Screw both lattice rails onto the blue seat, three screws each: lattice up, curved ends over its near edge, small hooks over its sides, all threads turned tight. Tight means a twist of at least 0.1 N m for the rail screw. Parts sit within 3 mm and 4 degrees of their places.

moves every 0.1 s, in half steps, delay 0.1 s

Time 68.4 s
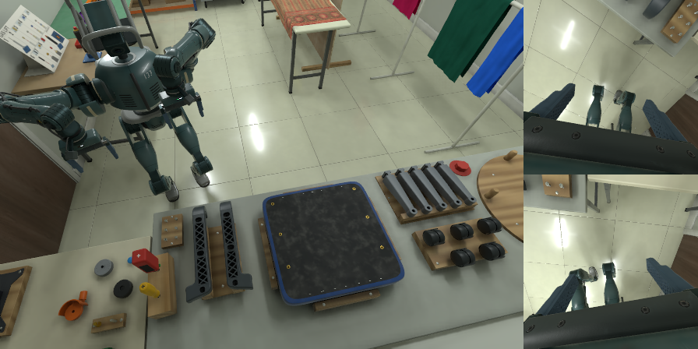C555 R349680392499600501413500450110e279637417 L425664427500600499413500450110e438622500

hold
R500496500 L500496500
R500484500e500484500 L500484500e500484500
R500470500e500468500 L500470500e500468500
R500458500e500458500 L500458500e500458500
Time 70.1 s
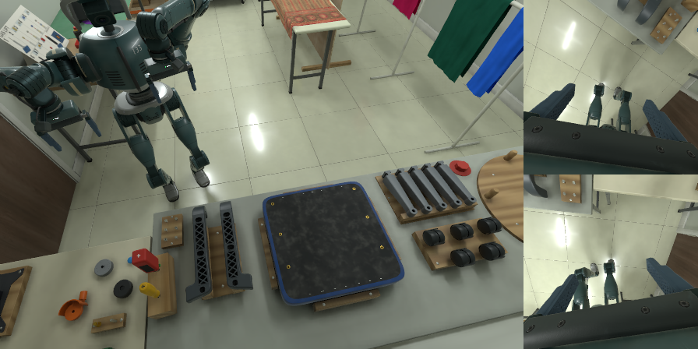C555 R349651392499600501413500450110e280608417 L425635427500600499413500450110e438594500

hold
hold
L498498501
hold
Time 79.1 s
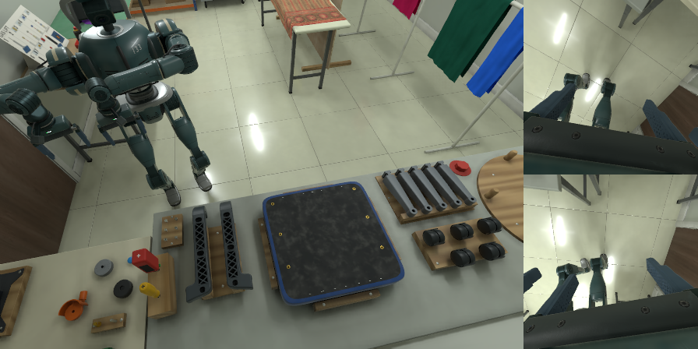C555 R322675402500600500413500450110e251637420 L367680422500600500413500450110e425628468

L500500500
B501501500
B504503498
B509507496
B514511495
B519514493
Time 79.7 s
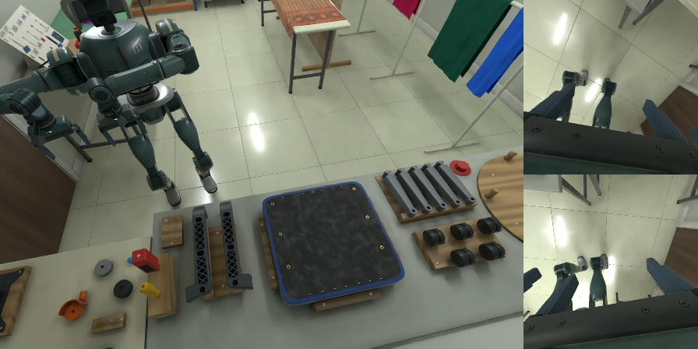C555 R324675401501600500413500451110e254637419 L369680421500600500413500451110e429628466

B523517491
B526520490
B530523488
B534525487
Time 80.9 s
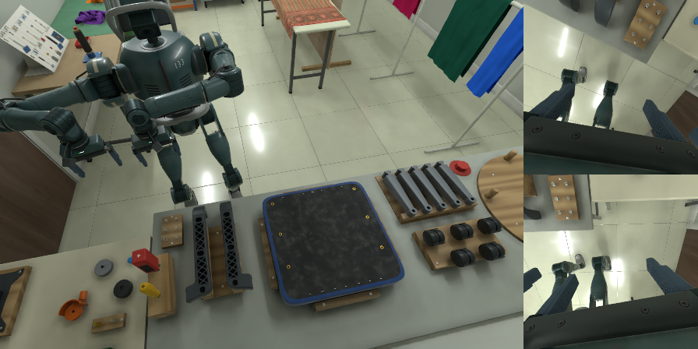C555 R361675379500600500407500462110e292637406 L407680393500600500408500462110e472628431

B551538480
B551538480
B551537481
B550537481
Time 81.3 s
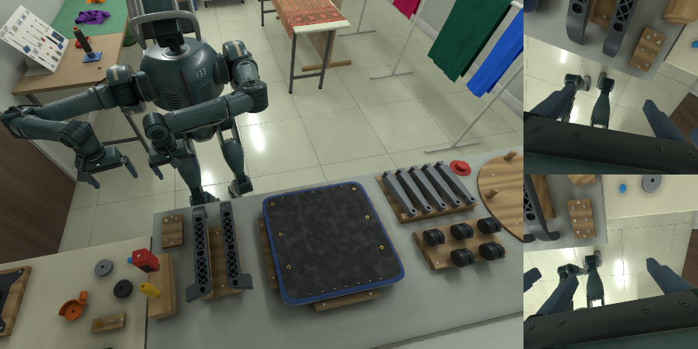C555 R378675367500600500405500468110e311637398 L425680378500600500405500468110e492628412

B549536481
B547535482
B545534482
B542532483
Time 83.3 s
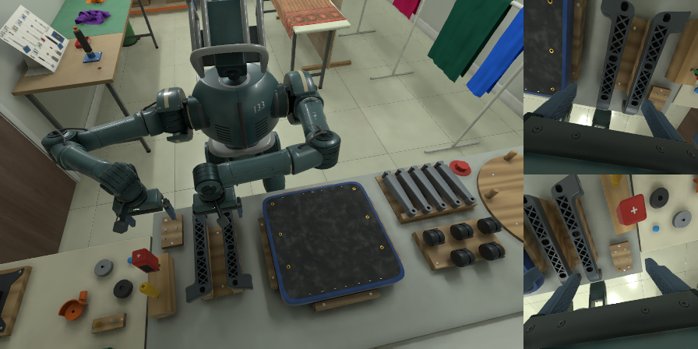C555 R415675333500600500402500482097e354637373 L464683337500600500402500482095e535631360

L502574506498498501500
L502582506
L502580506
L501570504
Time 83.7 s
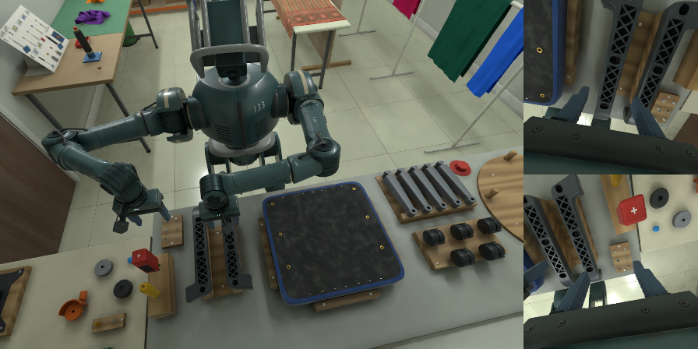C555 R415675333500600500402500482066e354637373 L464697338500600500402500481065e536637359

L500558503
L500546503
L498528501
L500516500
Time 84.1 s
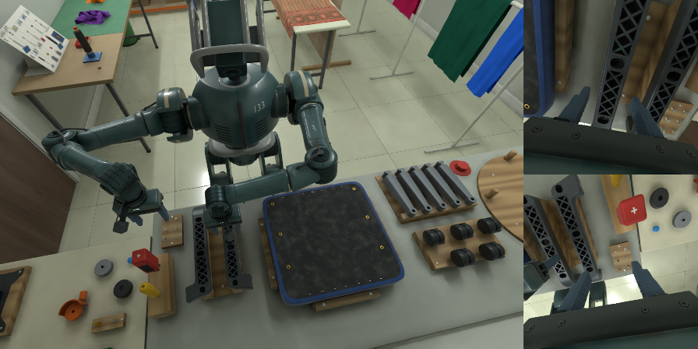C555 R415675333500600500402500482065e354637373 L464710339500600500402500481065e536644359

L500508500
hold
hold
hold
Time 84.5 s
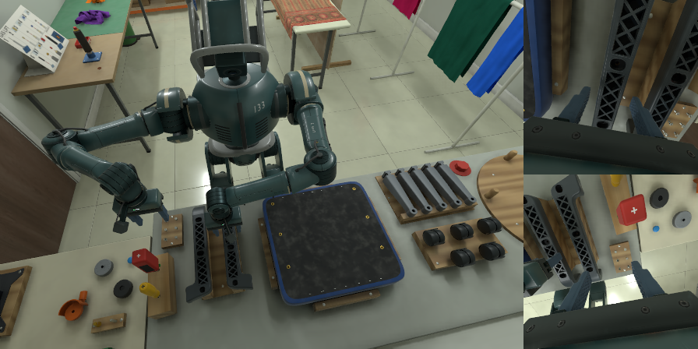C555 R415675333500600500402500482065e354637373 L464712339500600500402500481065e536645358

L500506500
L502514499500498500500
L502526499
L500536500
L500536500
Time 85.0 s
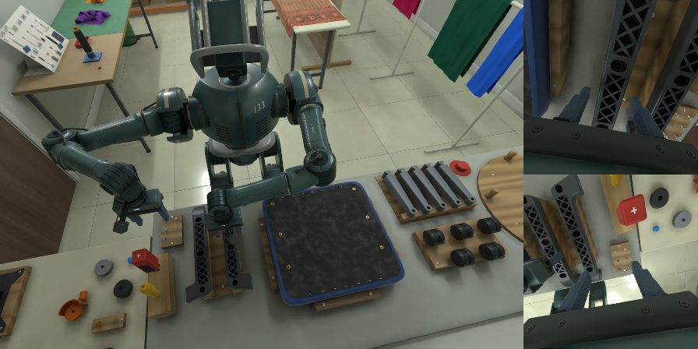C555 R415675333500600500402500482065e354637373 L464715339500600500402500480065e536646358

L499528498
L500520500
L500514500
hold
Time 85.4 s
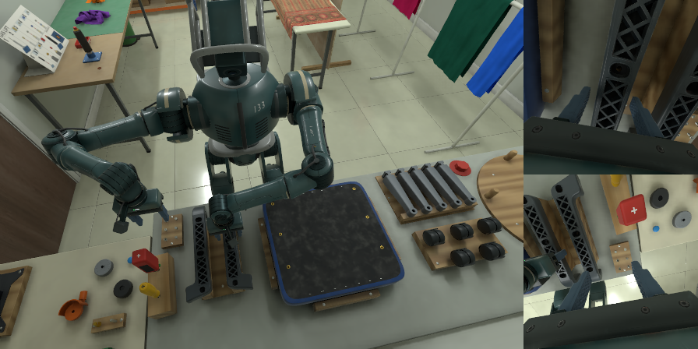C555 R415675333500600500402500482065e354637373 L464722339500600500402500480065e535650358

hold
hold
L500500500498500501460
L500500500498500501460
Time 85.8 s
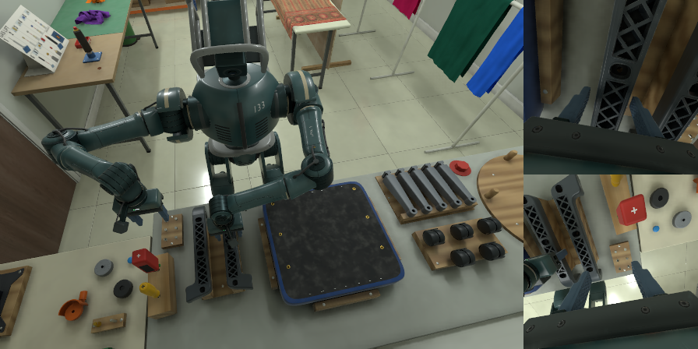C555 R415675333500600500402500482065e354637373 L464723339500600500402500480065e535650358

L500500500500500500460
L500500500500500500460
L500500500500500500460
L500500500500500500490
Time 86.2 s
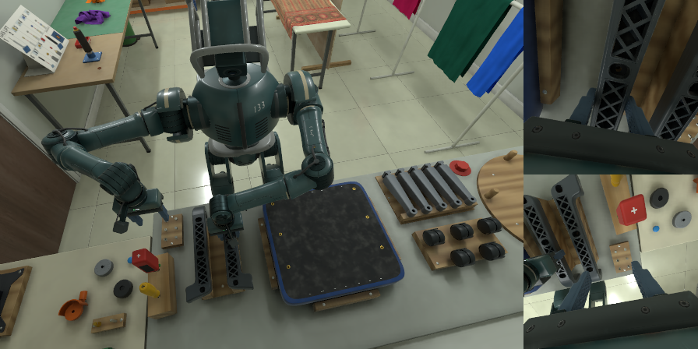C555 R415675333500600500402500482065e354637373 L464723339500600499402499480046e535650358

L500494500500500500490
L500486500500500500490
L500470500
L500452500
L502428499
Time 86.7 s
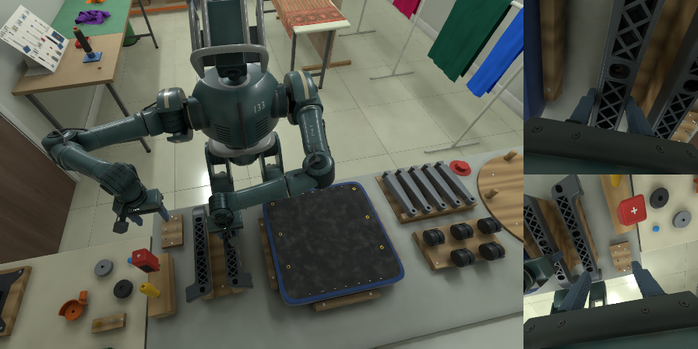C555 R415675333500600500402500482065e354637373 L464717339499600499402499480046e536647358

L500410500
L517412507
L549428519
R504504499 L578454530
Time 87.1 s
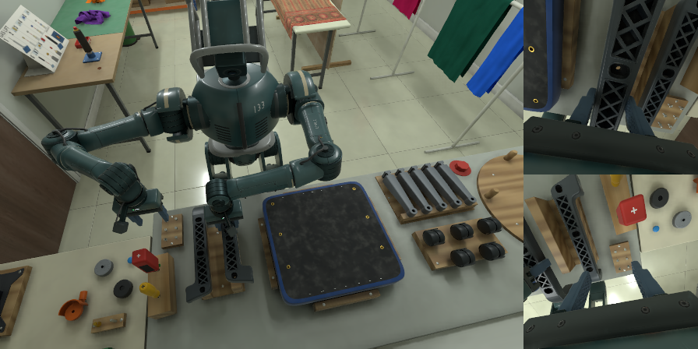C555 R415675333500600500402500482065e354637373 L467701340499600499402499480046e538640359

R510510500 L593478536
R520524503 L599492537502500499500e597486531
R532540504 L601496537
R544554503 L601498537
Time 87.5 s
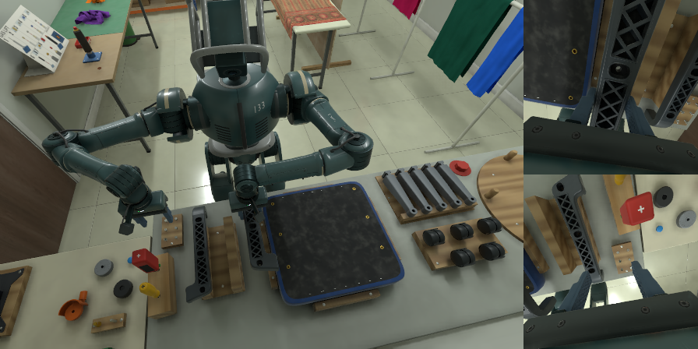C555 R419680333500600500402500482065e356637371 L490696349499600499402499480046e563635366

R556568502500498500500 L601500537
R561574502 L595502535
R561578505500498500500 L585500532
R552574504e538514460 L570500528
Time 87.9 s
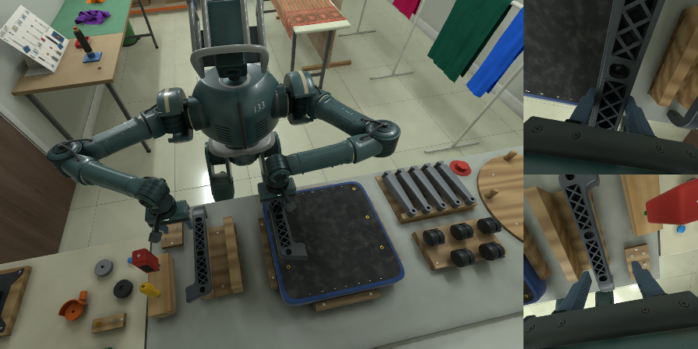C555 R431693334500600500402500481065e360640364 L508696355499600499402499480046e578636375

R541570502e529514469 L556500523e546498546
R526562501 L541498515
R513552501 L526498508
R504540499 L514500505
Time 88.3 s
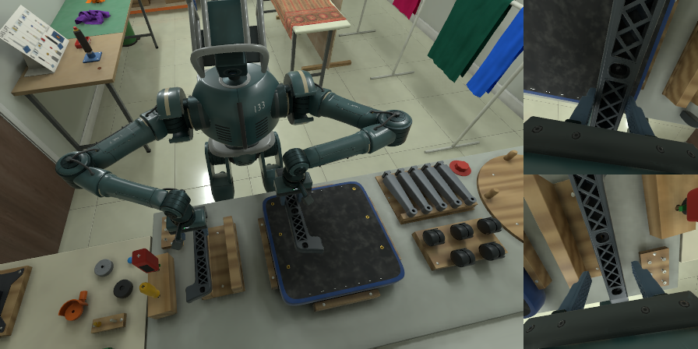C555 R439709335500600501402500481065e367645357 L520696360500600499402500480046e590636387

R502524499
R500514500 L501498502
hold
L500498500
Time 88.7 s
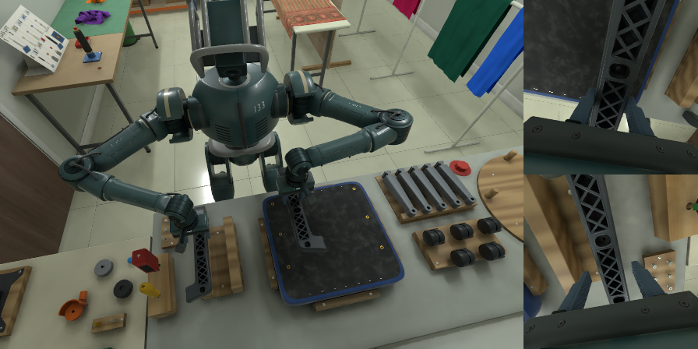C555 R439713335500600501402500481065e368646356 L521696360500600499402500480046e591636387

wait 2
R500506503
R500514503
R501526502
R501536502498498501500
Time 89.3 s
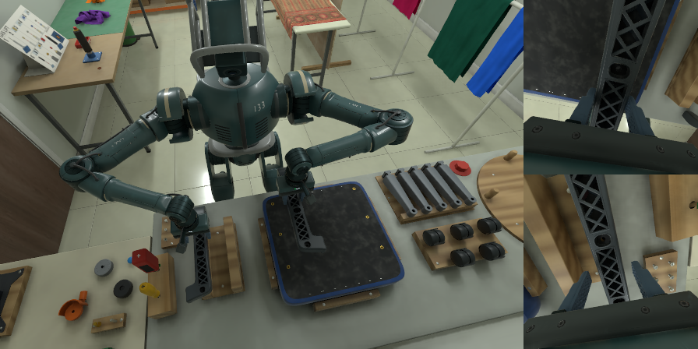C555 R439715335501600500402501481065e368647356 L520696360500600499402500480046e591636387

R501536502
R500530500
R500520500
R500512500
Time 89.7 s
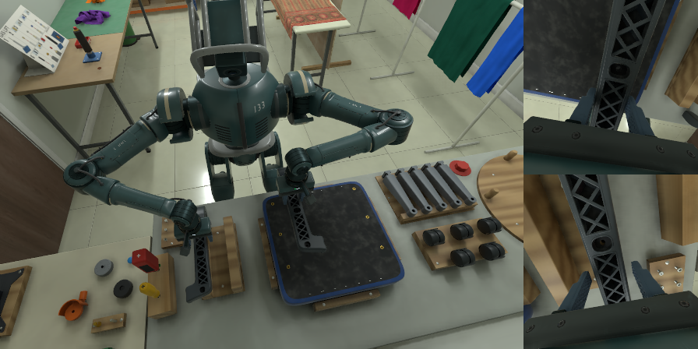C555 R439722335500600500402500480065e369650355 L520696360500600499402500480046e591636387

R500506500
hold
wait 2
R500500500500500500460
R500500500500500500460
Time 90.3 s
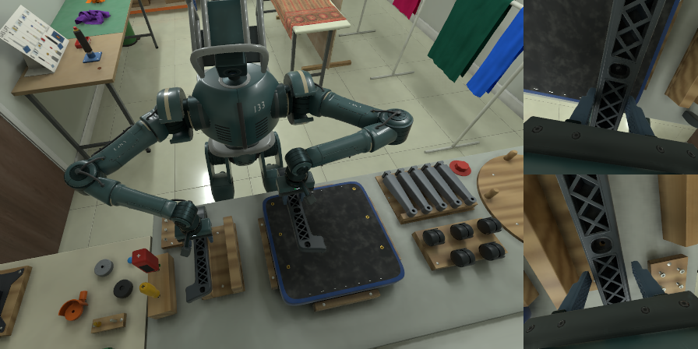C555 R439723335500600500402500480065e369651355 L520696360500600499402500480046e591636387

R500500500500500500460
R500498500500500500460
R498498501500500500460
R498500501500500500490
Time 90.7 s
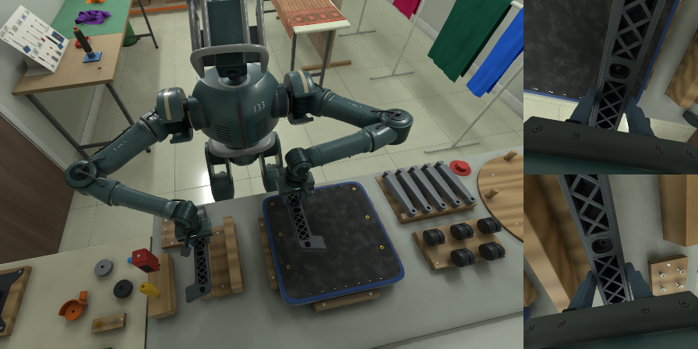C555 R439723335500600500402500480046e369651355 L520696360500600499402500480046e591636387

R500494500500500500490
R500486500500500500490
R502470499
R500452500
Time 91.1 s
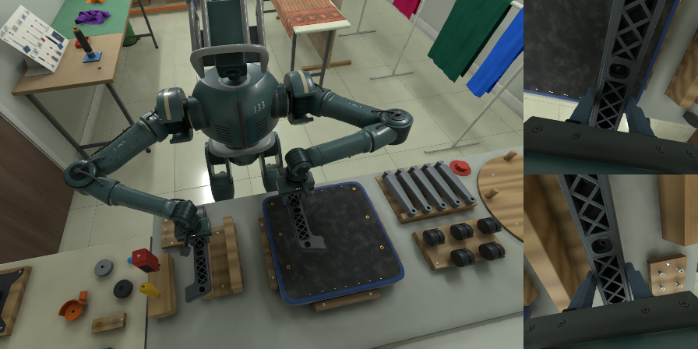C555 R439722335500600500402500480046e369650355 L520696360500600499402500480046e591636387

R500430500e496468505
R501410502e496458505
R505410511
R516430528
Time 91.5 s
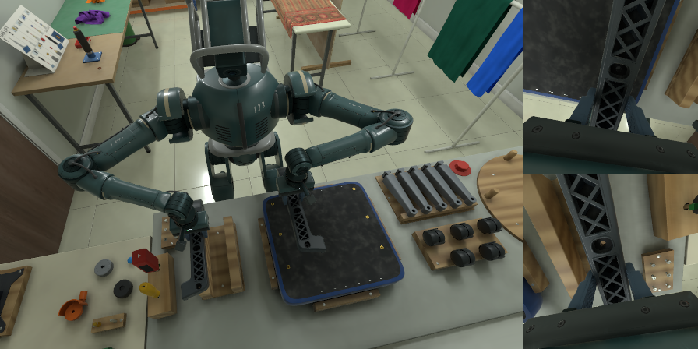C555 R439706335500600500402500480046e367642357 L520696360500600499402500480046e591636387

R522454541
R525474544
R520490537
R513496525
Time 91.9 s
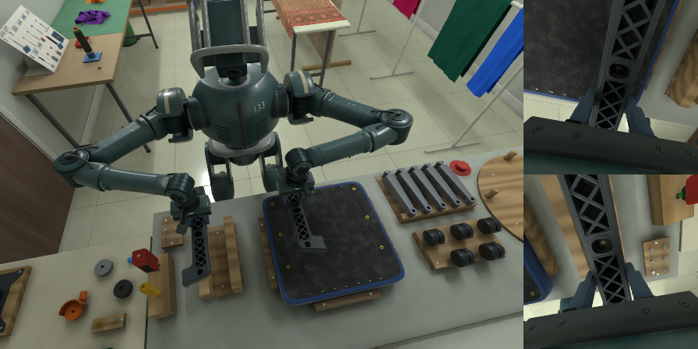C555 R443697343500600500402500480046e369639356 L521696360500600499402500480046e591636387

R506498515
hold
hold
hold
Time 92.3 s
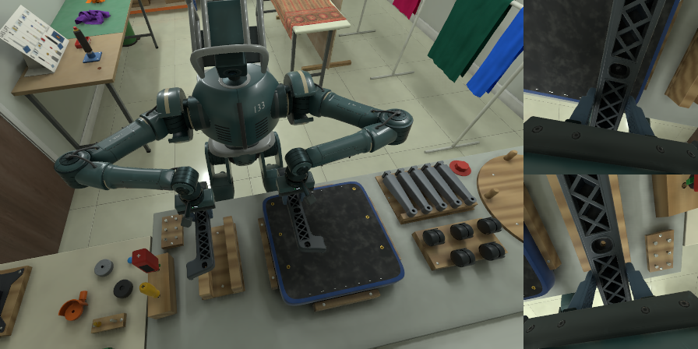C555 R445697346500600500402500480046e370639355 L520696360500600499402500480046e591636387

B500501500
B500503500
B500507500
B500511500
B499515500
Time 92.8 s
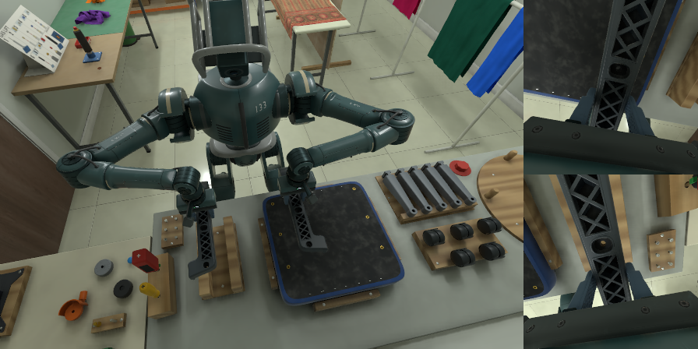C555 R447697347500600500402500480046e372639355 L522696361500600499402500480046e592636387

B499518500
B499521500
B499524500
B499527500
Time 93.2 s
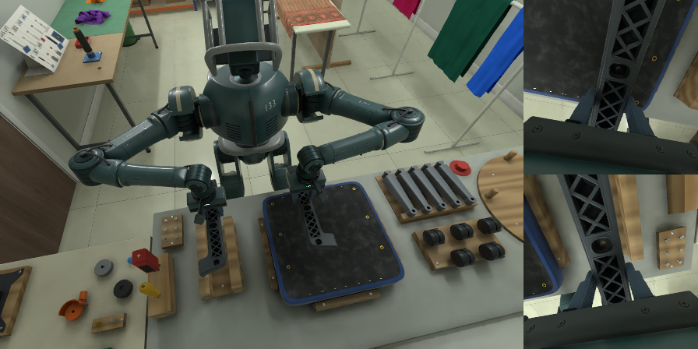C555 R455697349500600500402500480046e379639357 L530696362500600499402500480046e599636389

B499530501
B499532501
B498534500
B498536500
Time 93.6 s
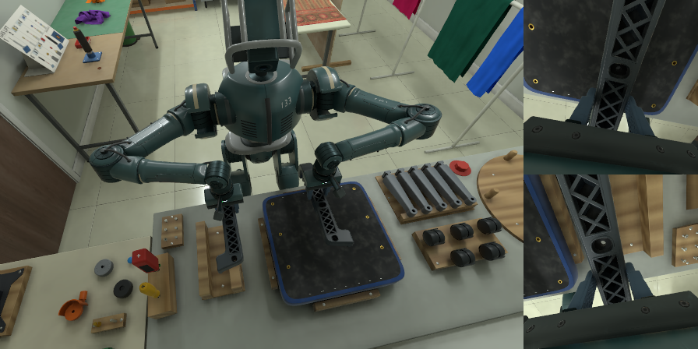C555 R470697352500600500402500480046e395639360 L546696366500600499402500480046e616636393

B499537500
B499537500
B498538500
B498539501
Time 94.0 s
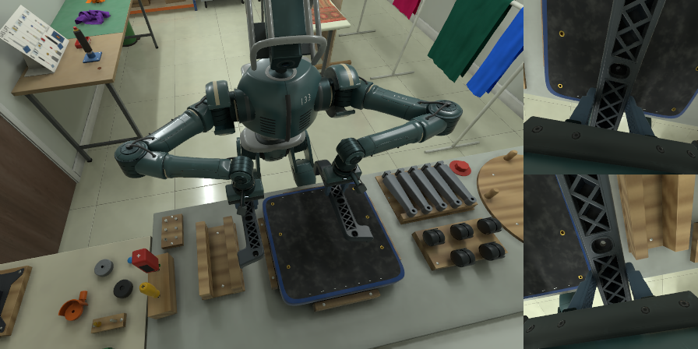C555 R484697355500600500402500480046e407639363 L559696369500600499402500480046e627636396

R501498502 B498538501
B499538500
B499537500
B499536500
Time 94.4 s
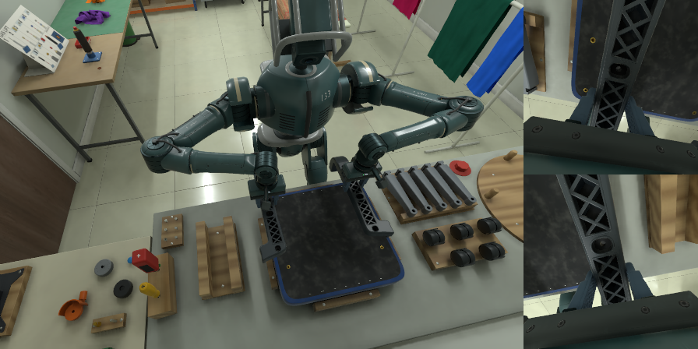C555 R500697359500600500402500480046e424639367 L576696373500600499402500480046e644636400

B498534501
B498532500
B499530500
B499527500
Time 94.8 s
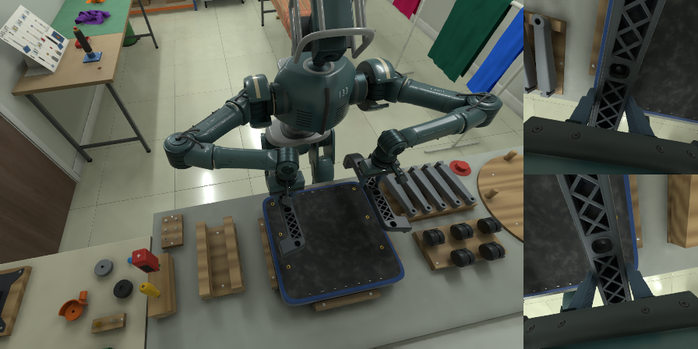C555 R515697363500600500402500480046e439639370 L590696377500600499402500480046e659636404

B499524501
B499522500
B499519500
B499515500
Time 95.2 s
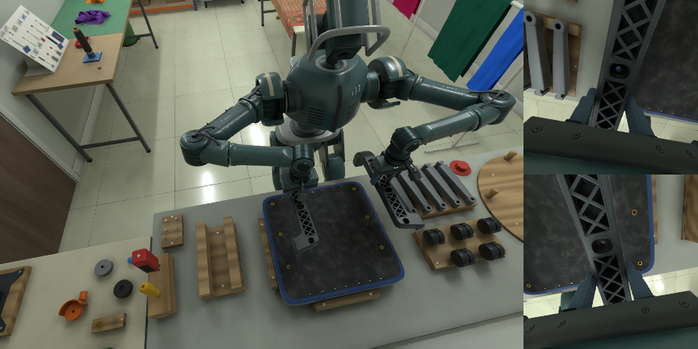C555 R525697365500600500402500480046e449639372 L600696379500600499402500480046e669636406

B500511500
B500508500
hold
hold
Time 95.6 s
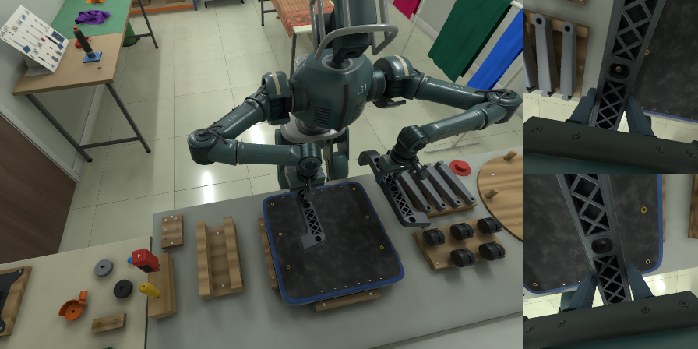C555 R529697366500600500402500480046e455639374 L605696380500600499402500480046e675636407

hold
hold
hold
R490498497 L491500494
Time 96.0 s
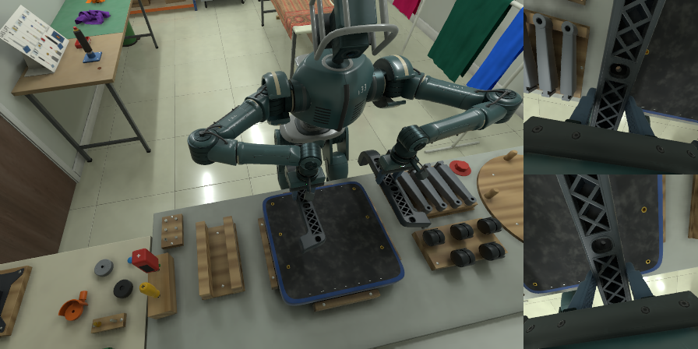C555 R529697366500600500402500480046e455639374 L605696380500600499402500480046e675636407

R476500490 L478502486
R456504480 L458508473
R437506471 L444516464
R419510463500502500500 L447540464
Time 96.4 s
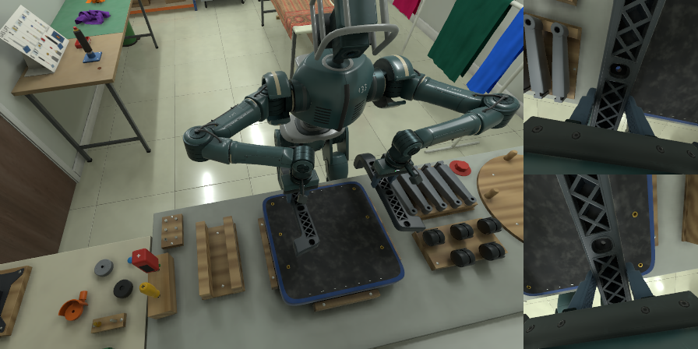C555 R520698362500600500402500479046e447641380 L597699375500600499402500480046e667637399

R412518460 L461564474
R434544471 L481572487
R463566483 L495566496
R485570493 L500550500
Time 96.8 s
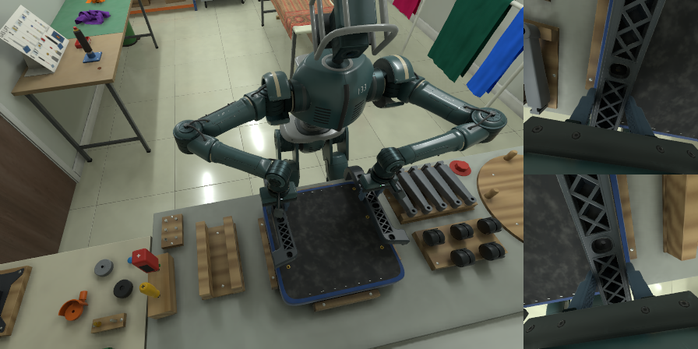C555 R506708355500600500402500480046e439646389 L591713371500600499402500480046e662645394

R496560498e504512495 L499534498e495510496
R501546502e506504491 L498522497
R504530499e507504492 L496514495499502498500
R506518498 L495512496
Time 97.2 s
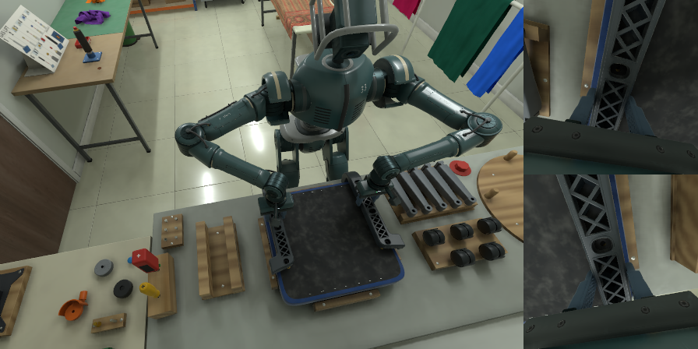C555 R506718355500600500402500480046e440648388 L591719370500600499402500480046e660647393

R506512498 L494510495500500500500
R508510497 L494510495
R509510499 L496508498
R506510498 L499504498
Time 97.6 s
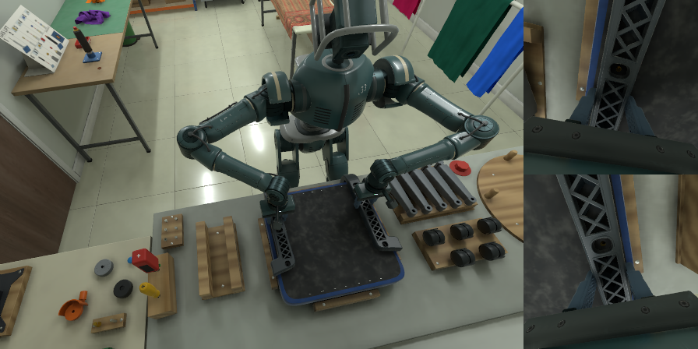C555 R508721354500600500402500480046e442649386 L590722369500600499402500480046e659649392

R504508499
R502504499 L500500500
hold
R500498500
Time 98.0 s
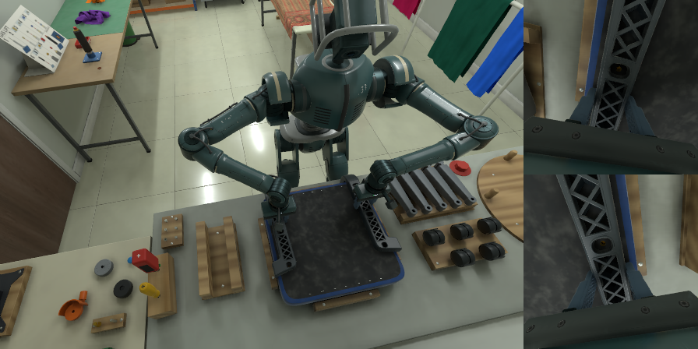C555 R508723354500600500402500480046e442650385 L589722369500600499402500480046e659649392

hold
R500500500500500500514 L500502500500500500514
hold
hold
hold
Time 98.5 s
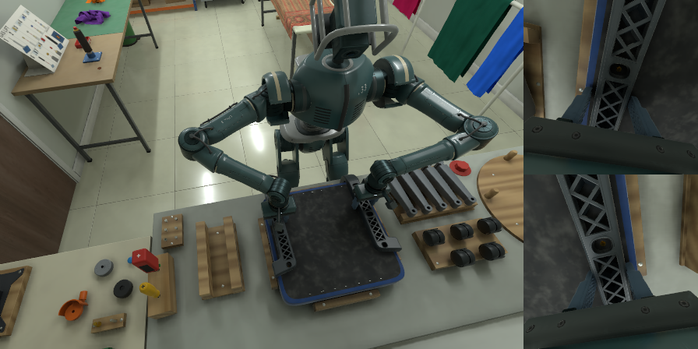C555 R508723354500600500402500480046e442650385 L589722369500600499402500481060e659649392

hold
hold
hold
hold
R500490500 L500488500
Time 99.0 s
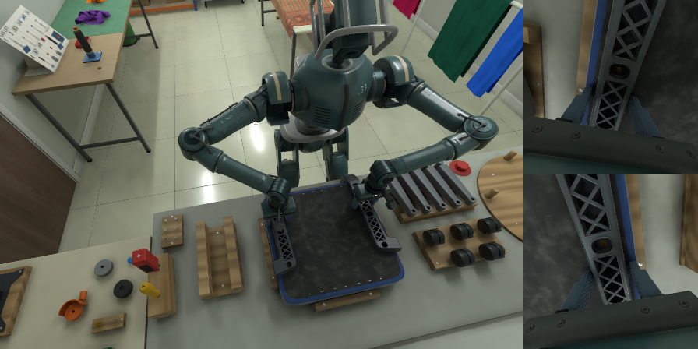C555 R508723354500600500402500480060e442650385 L590722369500600499402500480060e659649392

R498476501 L500476500
R497454502 L501456502
R488440501 L505438504
R455448506500502500500 L525424504
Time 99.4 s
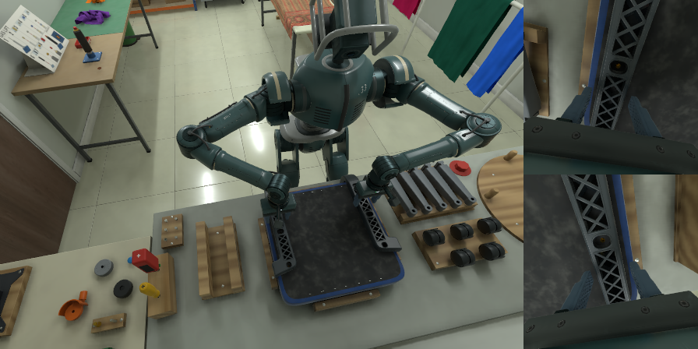C555 R507714354500600500402500480060e441647388 L590713369500600499402500481060e660645393

R418466510500506500500 L550424511
R401482510500514500500 L572440517
R397494511500522500500 L589458520
R394502510501526502500 L599472520
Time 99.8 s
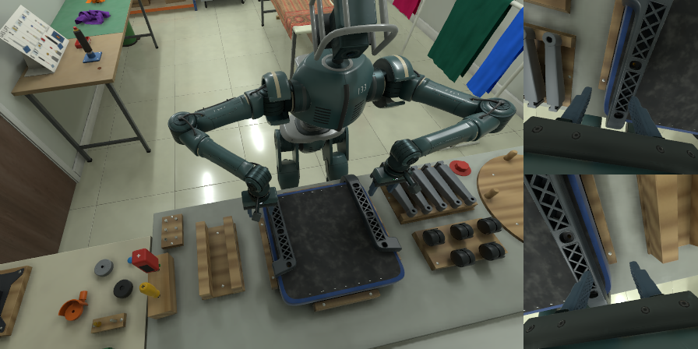C555 R490709356500600499401500488060e433647400 L602701372500600499402500481060e669639400

R394504510501530502500 L599478520e560492582
R397504511500532500500 L599482520
R397504511500534500500 L599482520
R398502510500536500500 L600484521
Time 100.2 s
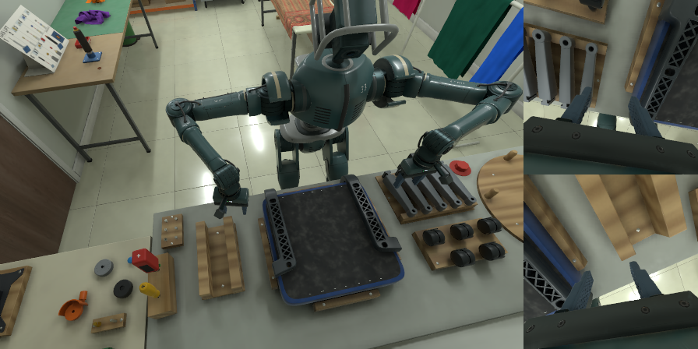C555 R467710358500600500401500511060e427648419 L624696376500600499402500480060e683638419

R398502510500536500500e497510554 L599484520
R398502510501536502500e497510547 L589484517
R397502511501534502500e499508540 L578486515
R397504511500532500500 L563488511
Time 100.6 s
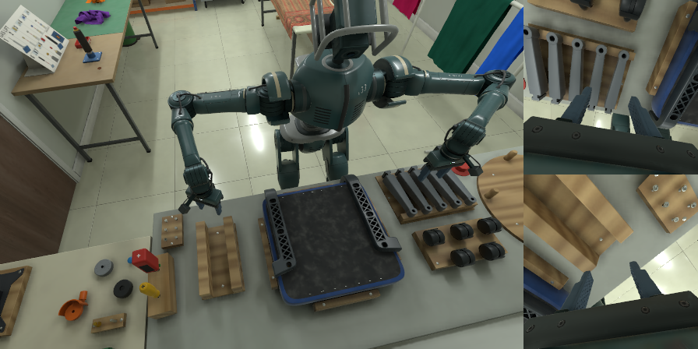C555 R445710360500600500407500537060e425650431 L644692381500600499402500481060e690641438

R397504511500532500500 L550492511
R397506511501528502500 L532494506
R398512510500524503500 L520496503
R410532509498518501500 L510498500
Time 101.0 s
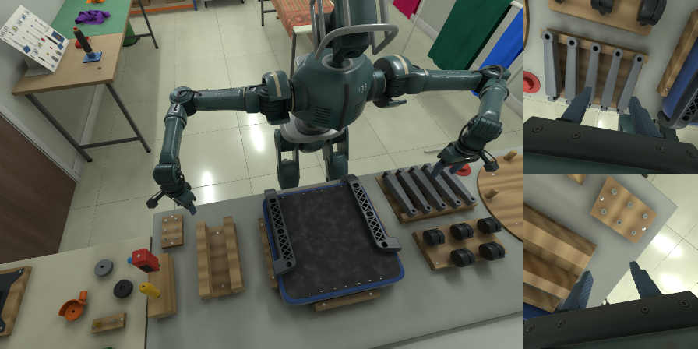C555 R422711362500600500418500557060e425650437 L654691383500600499402500481060e692642447

R428554506500510500500e501504492
R452564503e501508484
R476562500
R488552501
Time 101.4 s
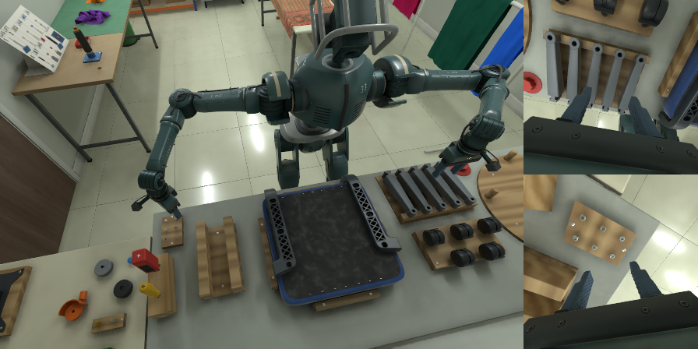C555 R408723363501600500422500562060e425651435 L654690383500600499402500480060e692642448

R496540501
R500528500498500501500
R500518500
R500508500
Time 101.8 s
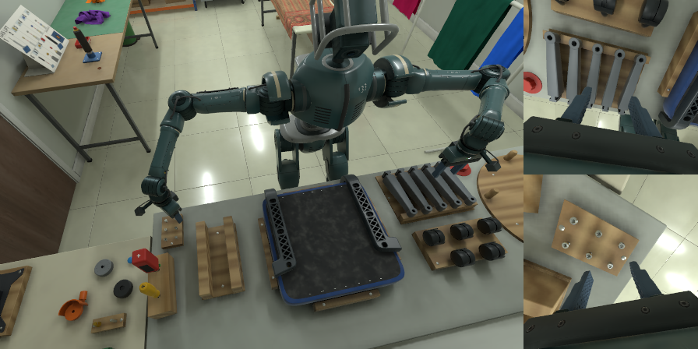C555 R407731364500600500422500562060e425650432 L654691383500600499402500480060e692642448

R500502500
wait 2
R500506500500500500464
R499512498
R499514498
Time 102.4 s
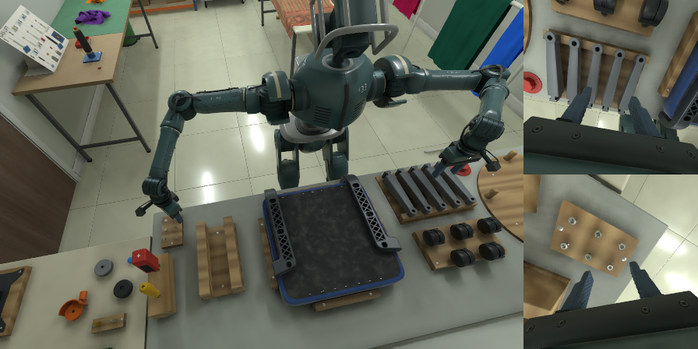C555 R407732364500600499422500562055e425650432 L654691383500600499402500480060e692642448

R500514500
R500514500
R502512499
hold
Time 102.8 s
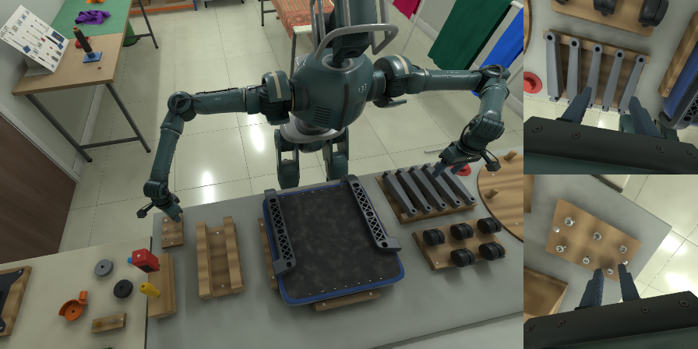C555 R407735363500600499422500562024e425650430 L654691383500600499402500480060e692642448

hold
hold
R500500500500500500484
hold
